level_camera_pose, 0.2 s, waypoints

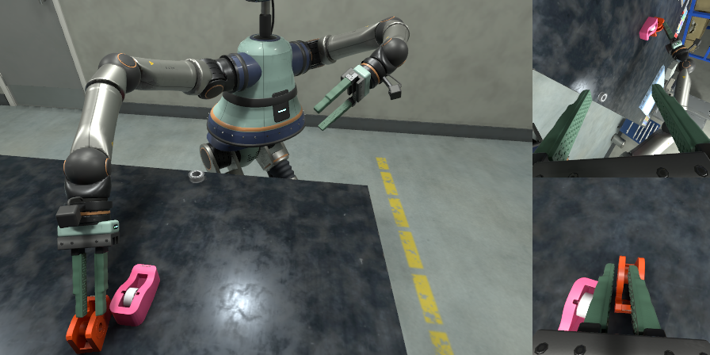R -276 478 272, 7 75 -66, -99 -1 -12, 18. L 140 332 679, -74 55 -40, -28 -79 -55, 80. Camera 554, 1 61 80, 100 -2 0
R431619318507575434401499488018 L535583420426555460472421445080

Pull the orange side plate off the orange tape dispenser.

R432622315508575434401500488018
